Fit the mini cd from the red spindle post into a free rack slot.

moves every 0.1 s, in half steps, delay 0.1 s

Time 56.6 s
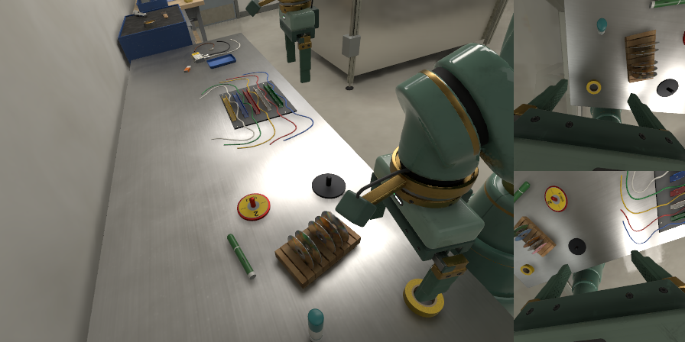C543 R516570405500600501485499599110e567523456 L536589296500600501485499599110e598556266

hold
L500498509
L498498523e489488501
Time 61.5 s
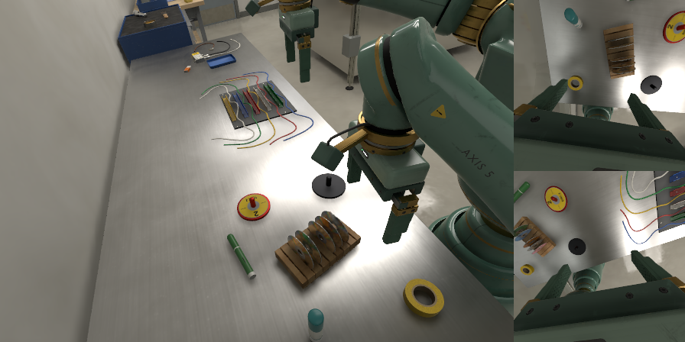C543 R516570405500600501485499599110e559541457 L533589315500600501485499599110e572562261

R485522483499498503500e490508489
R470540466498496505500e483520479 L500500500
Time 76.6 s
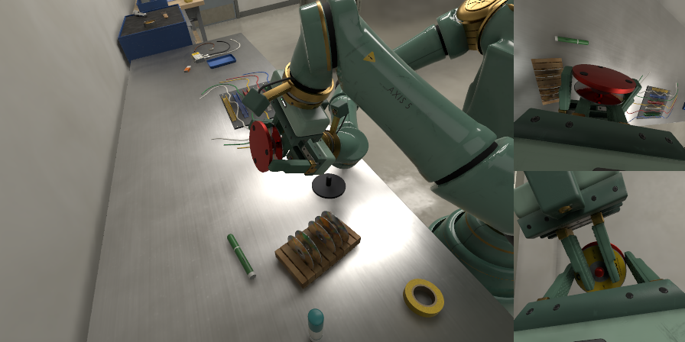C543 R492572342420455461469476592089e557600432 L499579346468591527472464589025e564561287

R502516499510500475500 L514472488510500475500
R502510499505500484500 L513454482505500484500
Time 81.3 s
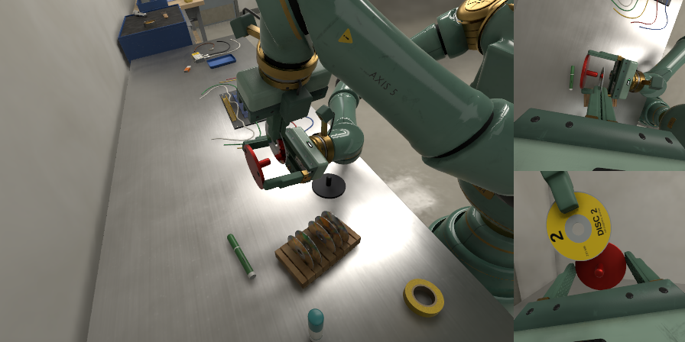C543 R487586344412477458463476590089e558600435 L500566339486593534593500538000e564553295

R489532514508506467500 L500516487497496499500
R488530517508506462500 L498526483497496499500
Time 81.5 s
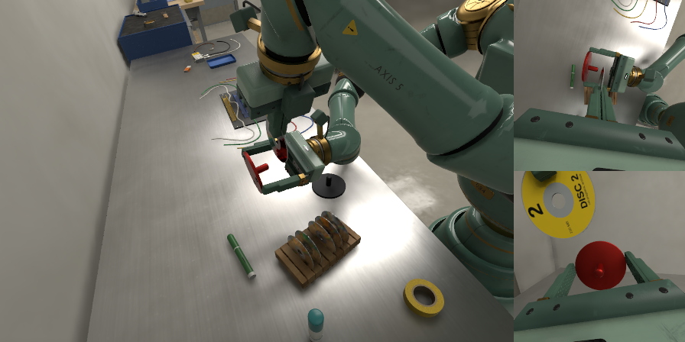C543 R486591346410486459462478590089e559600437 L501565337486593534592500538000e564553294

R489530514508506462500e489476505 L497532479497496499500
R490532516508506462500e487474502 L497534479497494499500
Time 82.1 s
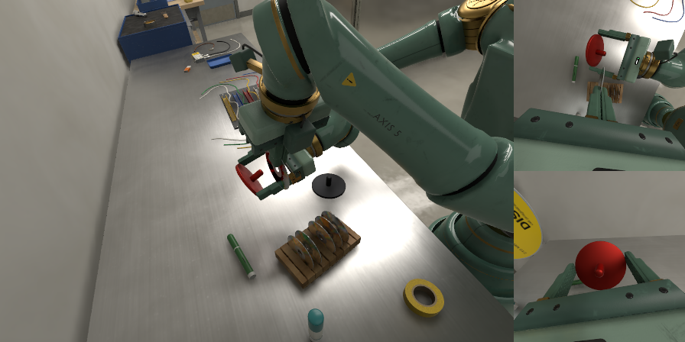C543 R482602351410527467462485591089e555593437 L499576331485594530590500543000e564561289

R493532517508506462500 L498534479497494499500
R495528516508506462500 L497534477497494499500
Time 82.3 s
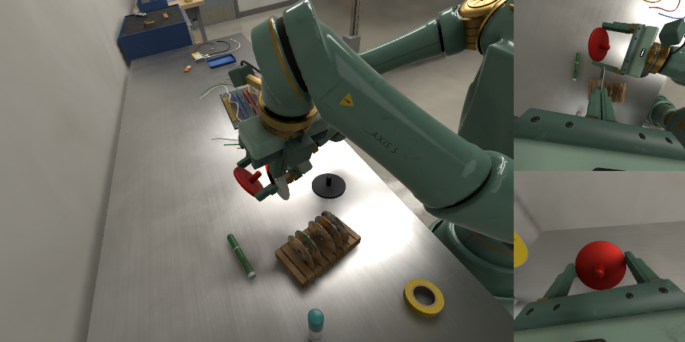C543 R481605353414540469462488592089e554590437 L499580329485595529589500545000e564564288

R496530515508506462500 L497536477497496499500
R495530516508506462500 L497534479497496499500
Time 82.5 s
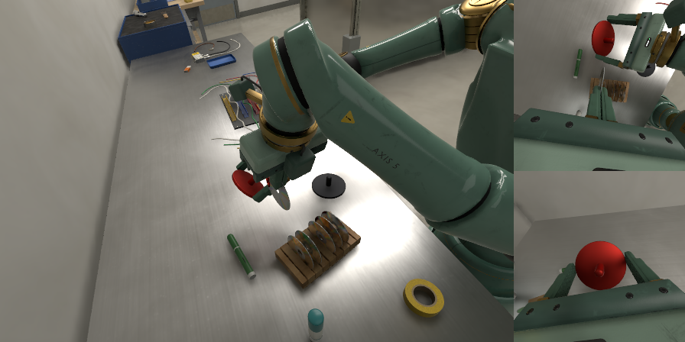C543 R480609355420553473463490592089e553588435 L498583326485595528588500547000e564567287

R495528516508506462500 L497534479497494499500
R495526516506506463500 L498534479497494499500
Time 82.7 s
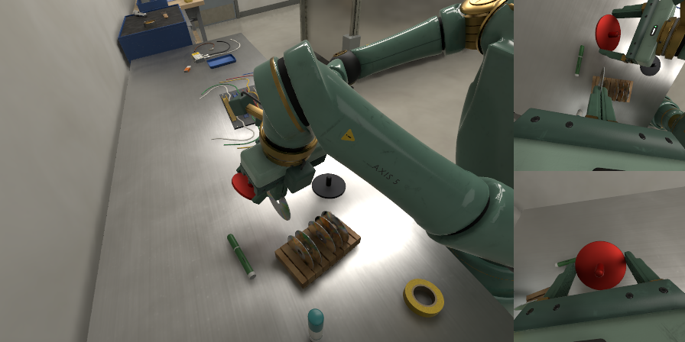C543 R479612356427564476464493593089e551586433 L498587324485595527587500549000e565570285

R497526517507508465500 L498534479496494497500
R497528517509508464500 L497536479
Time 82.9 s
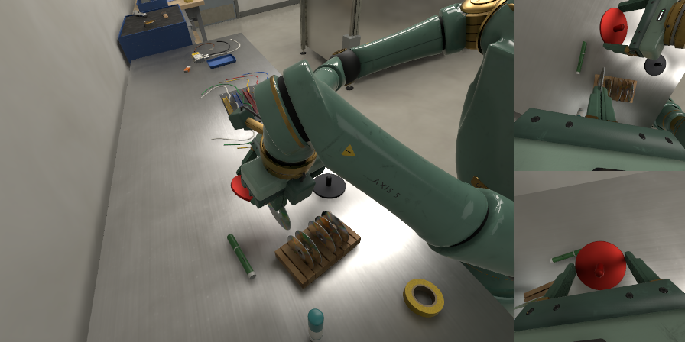C543 R478615358436574480465495593089e550584431 L498591321485596525586500551000e565572284

R497526517508506462500 L496540478497496499500
R497528517508506462500 L497542477497494499500
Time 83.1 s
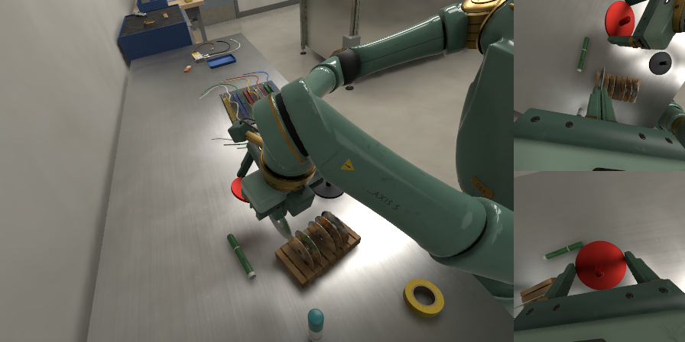C543 R478618360446583484467497594089e549582427 L497595319485596524585500552000e566574283

R496534515507506465500 L497546481497494499500
R498542514507506470500 L499544485
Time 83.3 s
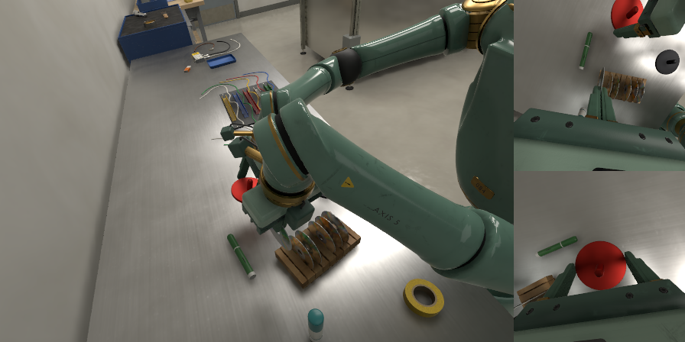C543 R477622362459590488469499595089e548580422 L497600317485596523584500554000e566577282

R501550511505504479500 L499536489
R501552506504502489500 L499524494500498500500
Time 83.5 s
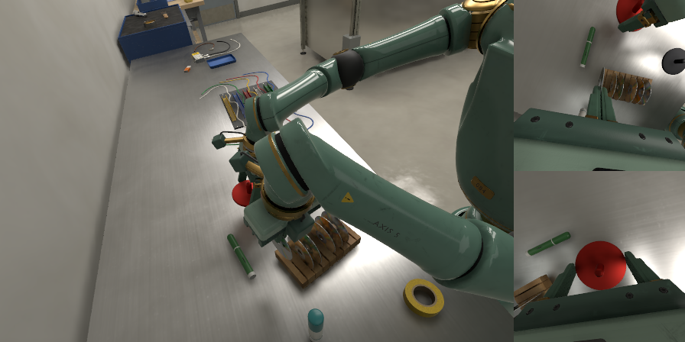C543 R477626363470595491471500596089e548579416 L496605315485596522584500555000e567580281

R502550504502502495500 L502510499
R503544501 L503502501
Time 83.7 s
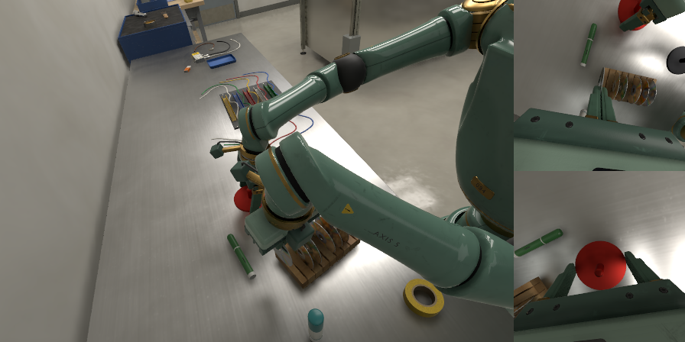C543 R477632364474596492472500596089e548580413 L496608314485596522583500555000e568581281

R500530500
R502518499
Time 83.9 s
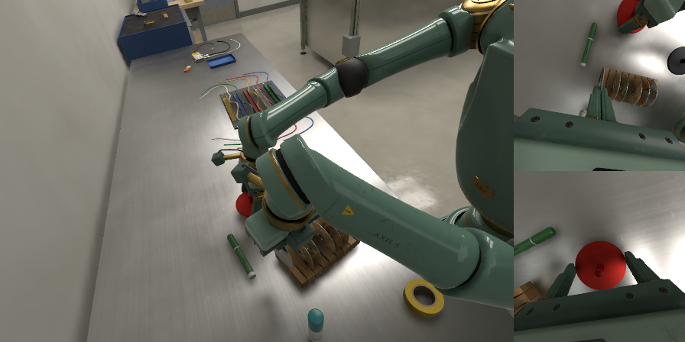C543 R477637364475597493472500596089e549582411 L496609314485596522583500556000e568582281

R502508499
hold
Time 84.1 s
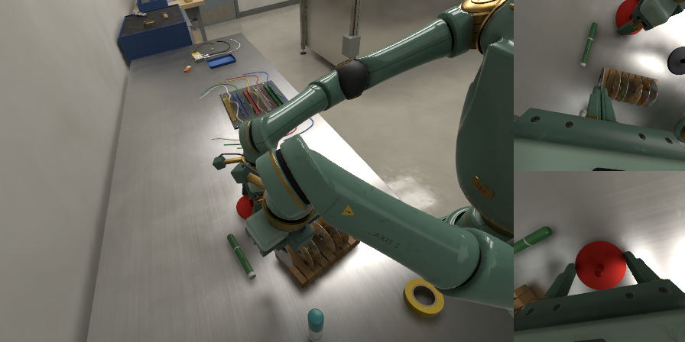C543 R477640364475597493472500596089e549583411 L496609314485596522583500556000e568582281

hold
hold
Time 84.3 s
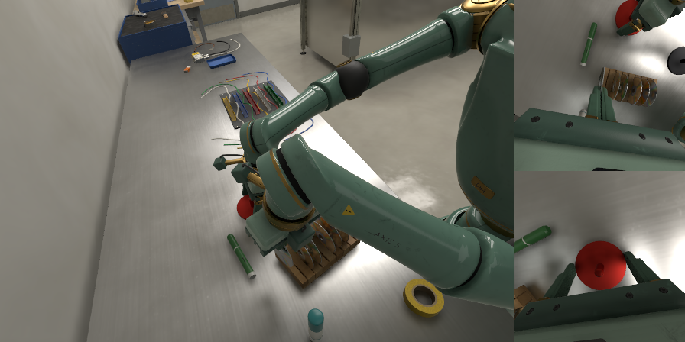C543 R477640364475597493472499596089e549583411 L496608314485596522583500556000e568582281

R500500500498500501515
hold
hold
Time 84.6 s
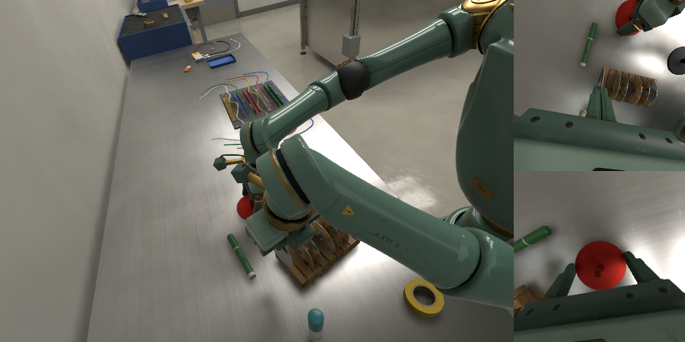C543 R477640364475597493472500596094e549583411 L496608314485596522583500556000e568582281

hold
R501492502 L503502501
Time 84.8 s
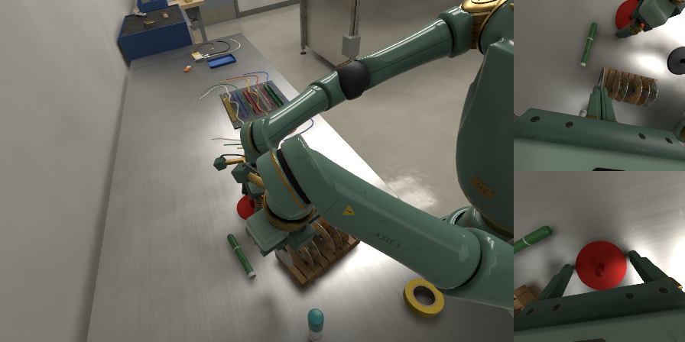C543 R477640364475596493472500596104e549584411 L496608314485596522583500556000e568582281

R501478502 L506504504
R501452502 L512508507
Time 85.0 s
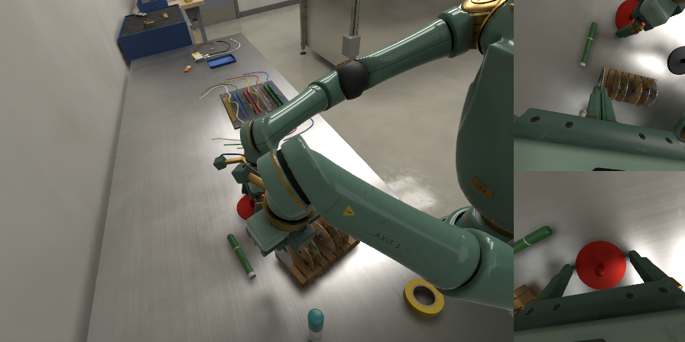C543 R477639364475596493472500596104e549583411 L496609314485596522583500556000e568582281

R501424502 L521514512
R501418506 L525522514
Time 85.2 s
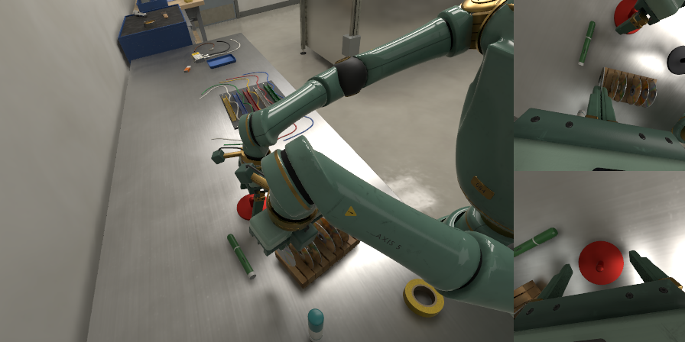C543 R477633364475596493472500596104e548582412 L498610315485596522583500556000e568583280

R500432513e491464518 L522530514
R499454525 L516530510
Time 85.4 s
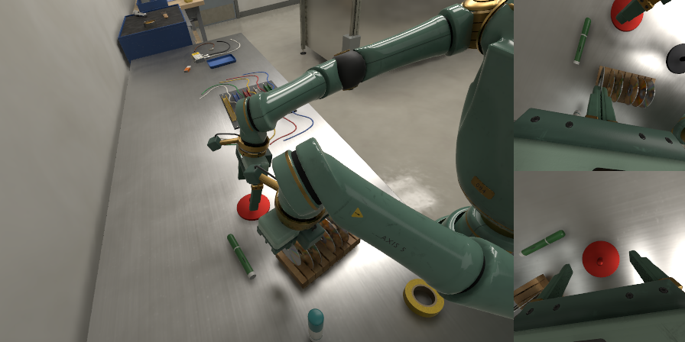C543 R477624365474596492472500596104e547578414 L500613317485596522583501556000e570586279

R500474536 L509526505
R500484540 L504520503e506516508
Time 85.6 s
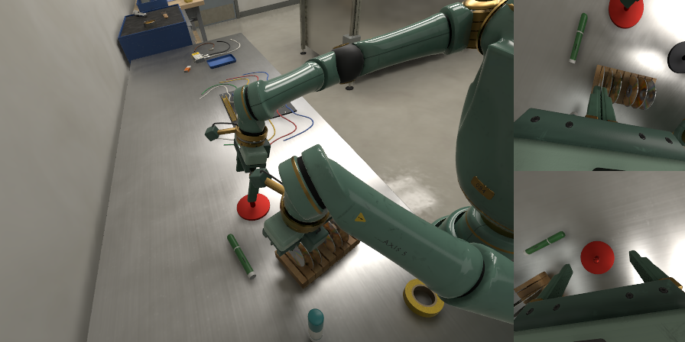C543 R476620368474596493472500596104e547575417 L502616318485596522583500556000e571589279

R500488540 L501512502500502500500e503510510
R501490533
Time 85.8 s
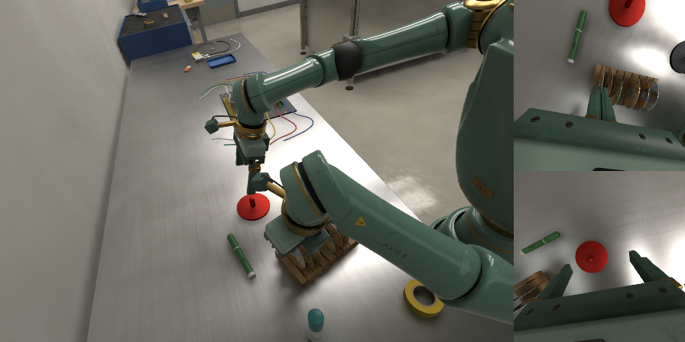C543 R476619373474596492472500596104e547575420 L502618318485596522583500556000e572591279

R502494521 L502500499
R501494511
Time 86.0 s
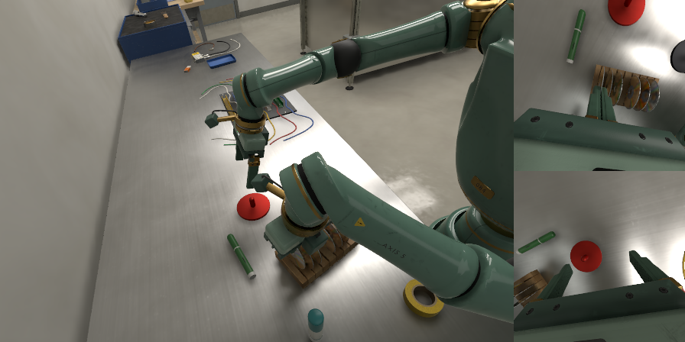C543 R476618376475596492472500596104e547575424 L502619318485597522583500555000e572592280

hold
hold
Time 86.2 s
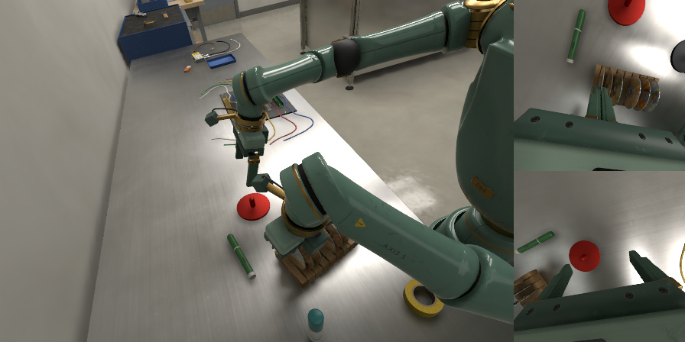C543 R476618377475596492472500596104e547575425 L502619318485596522583500555000e572592280

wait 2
L500502500
L500506500
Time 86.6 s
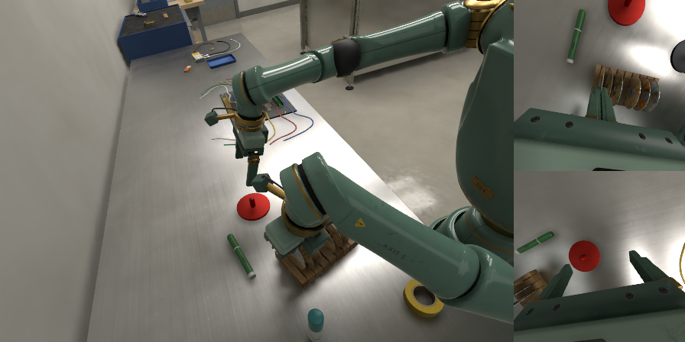C543 R476618377475596493472500596104e547574425 L502619318485597522583500555000e572592280

L502508499
L502508499
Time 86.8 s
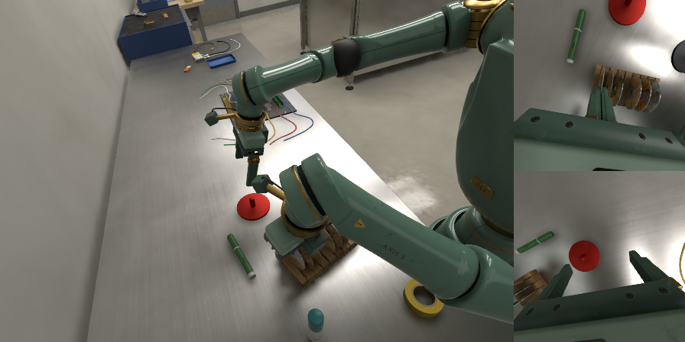C543 R476618377475596493472500596104e547574425 L502619318485597522583500555000e572592280

L502510499
L501512502
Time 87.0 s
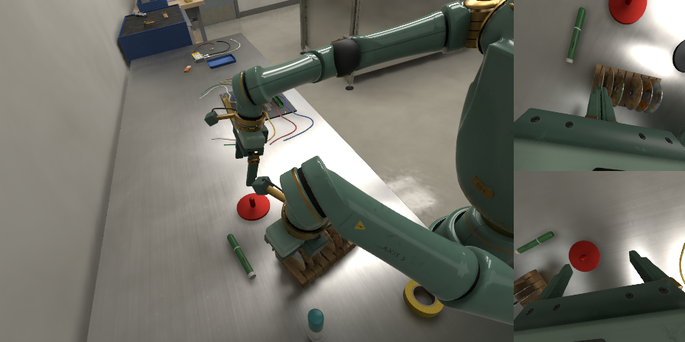C543 R476618377475596493472500596104e547574425 L502620318485597522583500555000e572593280

L501512502
L503510501
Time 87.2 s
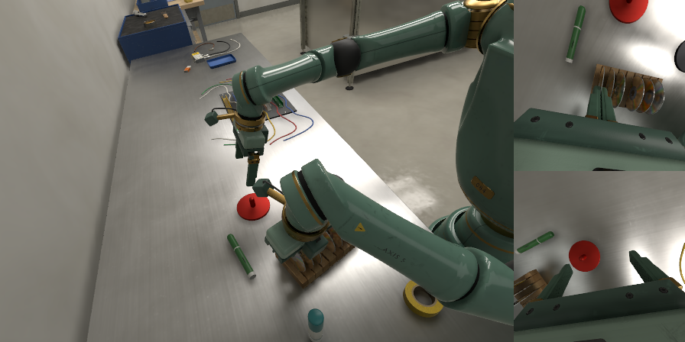C543 R476618377475596493472500596104e547574425 L502622318485596522583500555000e572593280

L502510499
L500510500
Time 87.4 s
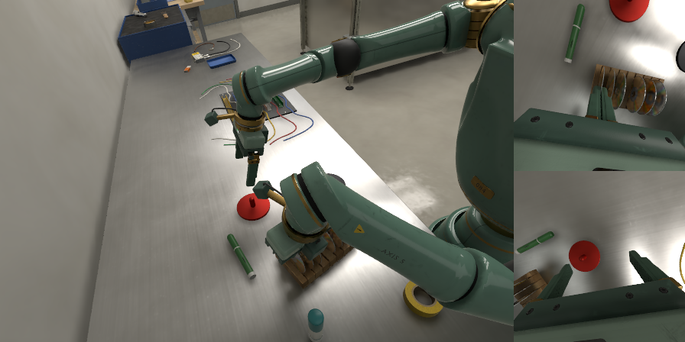C543 R476618377475596493472500596104e547574425 L502623318485597522583500555000e573594280

L500510500
L502510499
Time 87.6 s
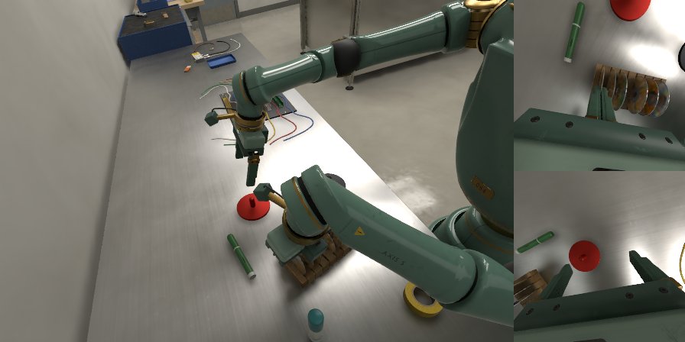C543 R476618377475596493472500596104e547574425 L502624318485596522583500555000e573595280

L502508499
hold
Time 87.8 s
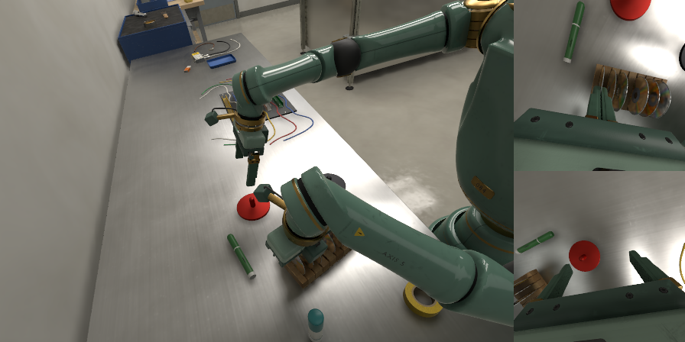C543 R476618377475596493472500596104e547574425 L502625318485596522583500555000e573595280

L500500500
hold
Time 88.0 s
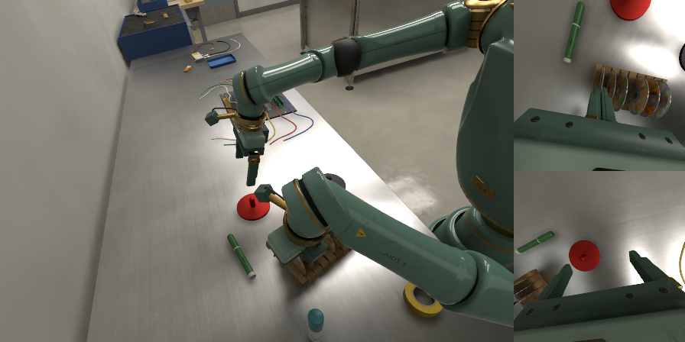C543 R476618377475596493472500596104e547574425 L502625318485596522583501555000e573595280

hold
hold
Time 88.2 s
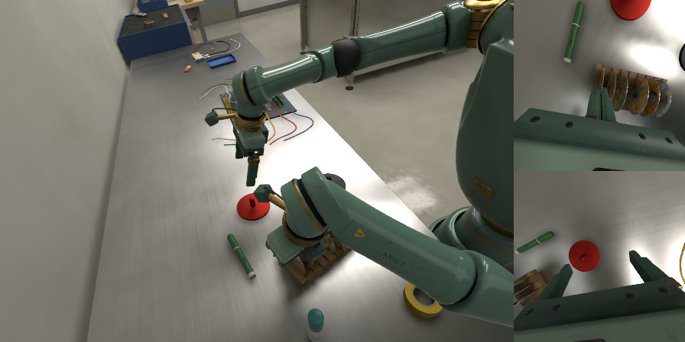C543 R476618377475596493472500596104e547574425 L502625318485596522583500555000e573595280

hold
hold
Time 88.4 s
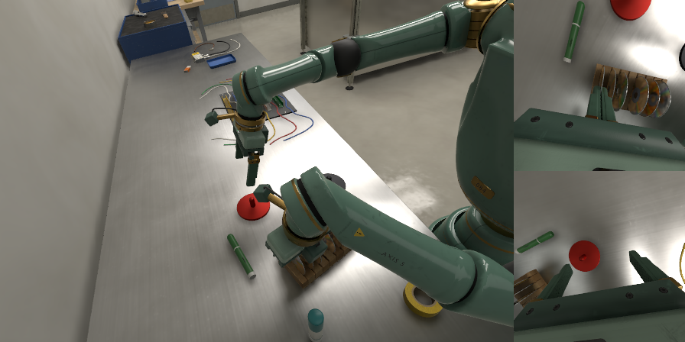C543 R476618377475596493472500596104e547574425 L502625318485596522583500555000e573595280

hold
L503500501500500500510
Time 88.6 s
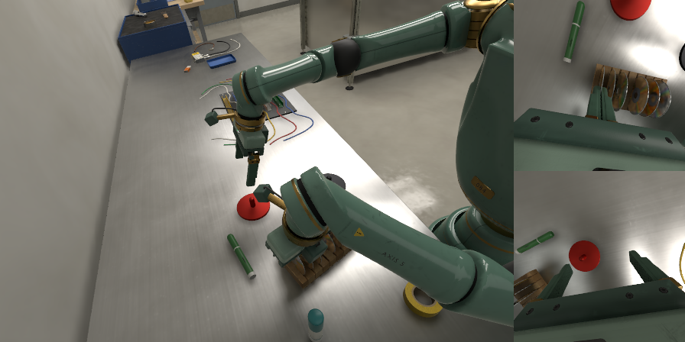C543 R476618377475596493472500596104e547574425 L502625318485596522583500555000e573595280

L503500501500500500509
hold
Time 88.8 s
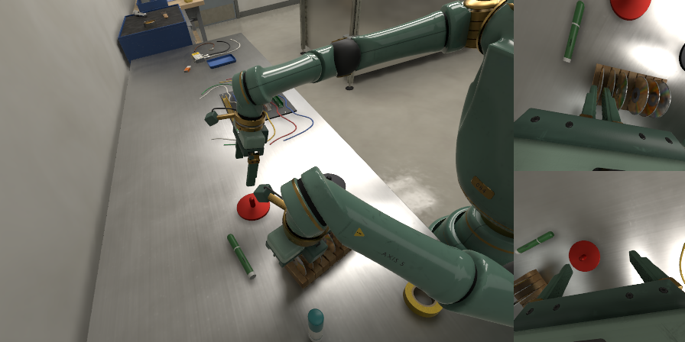C543 R476618377475596493472500596104e547574425 L502625318485597522583500555011e573595280

hold
L502494499
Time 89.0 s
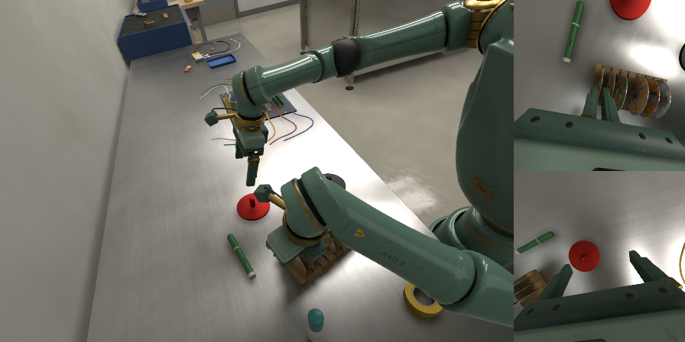C543 R476618377475596493472500596104e547574425 L502625318485597522583500555009e573595280

L503484496
L504464494
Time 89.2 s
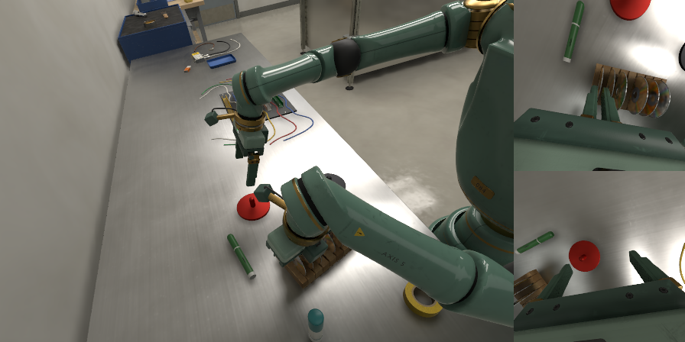C543 R476618377475596493472500596104e547574425 L502624318485597522583500555009e573595280

L506438490
L507420492
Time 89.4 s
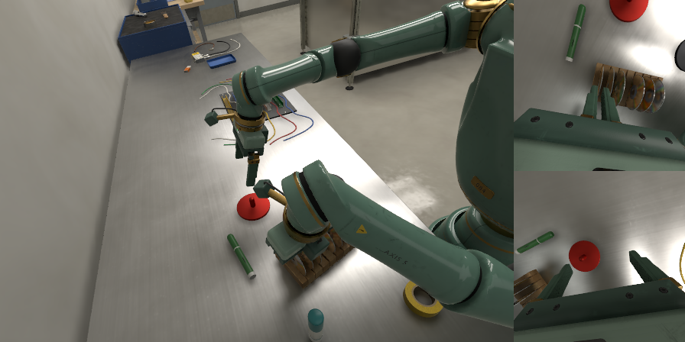C543 R476618377475596493472500596104e547574425 L502620317485596522583500555009e573593279

L506414495
L504424498499498498540
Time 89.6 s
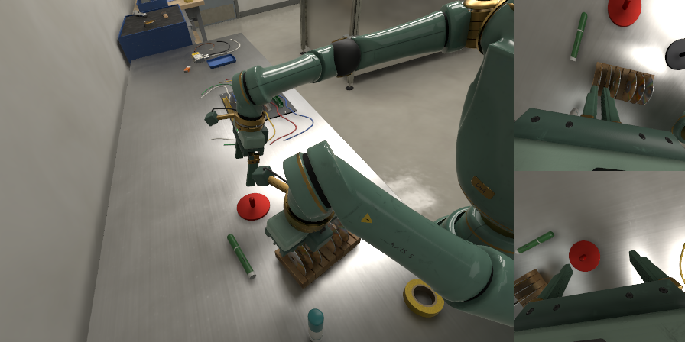C543 R476618377475596493472500596104e547574425 L503611316485596522583500555009e571589277

L502450499499500498540
L500474500500500500540
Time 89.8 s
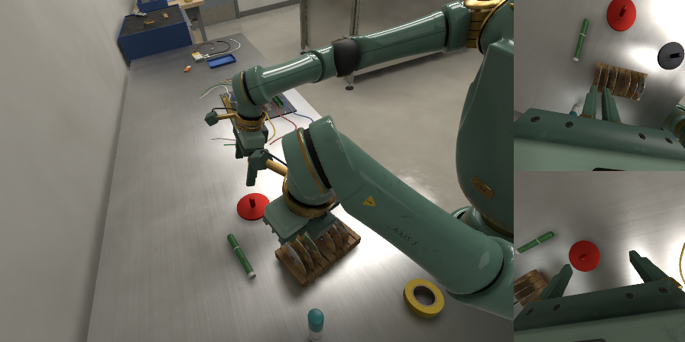C543 R476618377475596493472500596104e547574425 L503603316485597521583500556026e570583276

L500490500500500500529
hold
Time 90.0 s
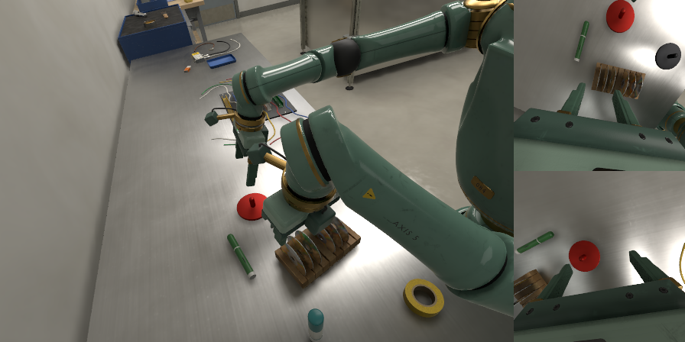C543 R476618377475596493472500596104e547574425 L503601316485597521583500556065e569581276

hold
hold
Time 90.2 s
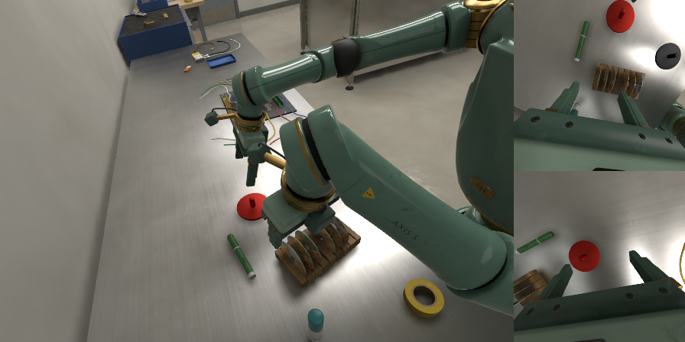C543 R476618377475596493472500596104e547574425 L503601316486597521583500555071e569581276

hold
hold
